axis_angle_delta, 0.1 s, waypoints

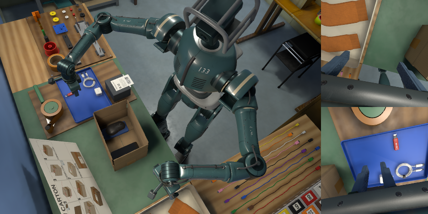R 497 -410 148, 0 -1 -100, -19 -98 1, 28. L 510 256 247, -1 0 -100, -17 -99 0, 110. Base. Camera 742 317 1268, -41 -28 -87, -71 70 11

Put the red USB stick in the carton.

right position: -0.1 -5.0 -3.5; rotation: -0.06 -0.15 -0.99 1.6
left position: 0.0 0.0 0.0; rotation: -0.35 0.73 0.59 0.6
base: 0.0 0.0 0.0
